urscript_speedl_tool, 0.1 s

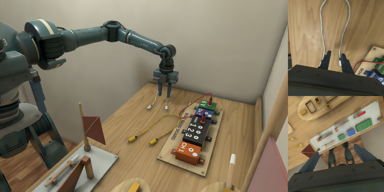R -263 224 305, 0 100 0, -68 0 -74, 110. L 96 466 835, -3 100 -4, 91 1 -41, 32. Base. Camera 516, 0 49 87, 100 1 0

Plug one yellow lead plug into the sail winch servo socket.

speedl(in_tool([0.000, 0.000, 0.000, 0.00, 0.00, 0.00]), a=5) # right
rq_move(0) # right
speedl(in_tool([-0.199, 0.004, -0.096, 0.16, -0.60, 0.38]), a=5) # left
rq_move(181) # left
set_base([0.000, 0.000, 0.00])
